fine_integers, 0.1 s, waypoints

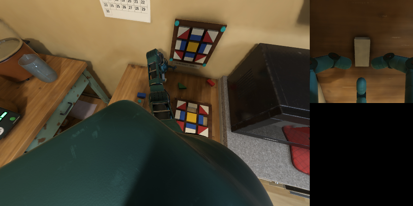R 429 474 33, 0 0 -100, -98 -18 0, 40, tips 0 -28 136, 24 14 136, -24 14 136. Base. Head 54 62. Camera 68 52 672, 27 37 -89, 81 -59 0
42859,47406,3302,-24056,20139,35,3956,0,-2810,13606,2424,1399,13619,-2438,1408,13612,0,0,0,9370,10889

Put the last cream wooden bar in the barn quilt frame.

42794,47409,1305,-24055,20139,33,3963,0,-2818,13608,2444,1380,13611,-2460,1390,13604,39,0,-8,9277,10889
